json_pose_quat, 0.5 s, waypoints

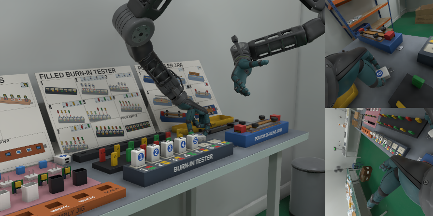R -13 -21 257, -84 54 2, 38 62 -68, 96, tips 15 -12 123, 21 106 124, 4 106 125, -13 107 122. L 195 -33 26, -17 13 -98, 63 78 -1, 18, tips 16 -23 124, 16 -70 125, 6 -44 74, -10 -40 65. Base. Camera -470 1259 391, 53 -83 -18, -84 -54 0
{"right": {"position": [-0.013, -0.021, 0.257], "rotation": [0.711, -0.429, -0.554, 0.065], "gripper": 0.096, "thumb": [0.015, -0.012, 0.123], "index": [0.021, 0.106, 0.124], "middle": [0.004, 0.106, 0.125], "ring": [-0.013, 0.107, 0.122]}, "left": {"position": [0.195, -0.033, 0.026], "rotation": [0.101, -0.332, -0.937, -0.033], "gripper": 0.018, "thumb": [0.016, -0.023, 0.124], "index": [0.016, -0.070, 0.125], "middle": [0.006, -0.044, 0.074], "ring": [-0.010, -0.040, 0.065]}, "base": [0.000, 0.000, 0.000]}

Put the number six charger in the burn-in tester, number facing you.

{"right": {"position": [-0.013, -0.020, 0.257]}, "left": {"position": [0.195, -0.032, 0.022], "rotation": [0.100, -0.332, -0.937, -0.033], "gripper": 0.008, "thumb": [0.016, -0.038, 0.120], "index": [0.017, -0.056, 0.121], "middle": [0.007, -0.044, 0.073]}}
